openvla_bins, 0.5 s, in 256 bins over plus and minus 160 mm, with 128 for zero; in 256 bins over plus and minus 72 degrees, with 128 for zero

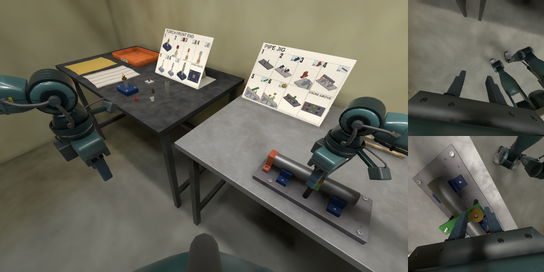R 308 118 481, 0 75 66, -86 33 -38, 39. L -254 82 436, 0 75 66, 76 43 -48, 46. Base. Head 0 41. Camera 1334, 0 -75 -66

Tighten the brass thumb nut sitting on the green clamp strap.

128 128 128 128 130 130 0 128 128 128 128 128 128 106 128 128 128 128 128
